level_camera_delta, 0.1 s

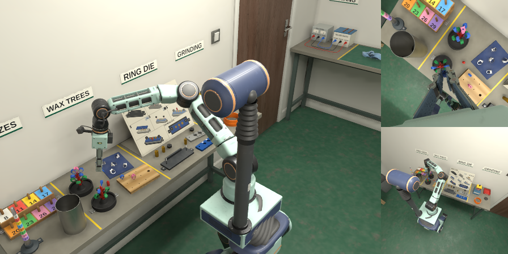R -425 933 1123, -19 98 -5, -18 1 98, 11. Base. Camera 1135, -2 55 83, 100 3 0

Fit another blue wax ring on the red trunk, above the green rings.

R483507481503514487499 B500500500
